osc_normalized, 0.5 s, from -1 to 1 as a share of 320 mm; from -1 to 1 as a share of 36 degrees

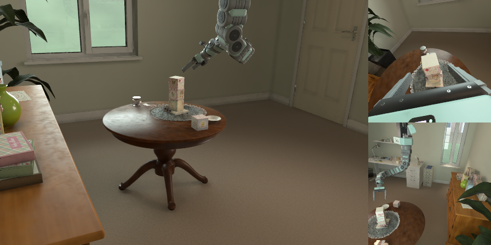R 462 -520 843, 72 -25 -65, -32 -95 1, 110. Base. Camera -140 1611 1233, 27 -91 -33, -96 -29 3

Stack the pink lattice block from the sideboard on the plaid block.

done
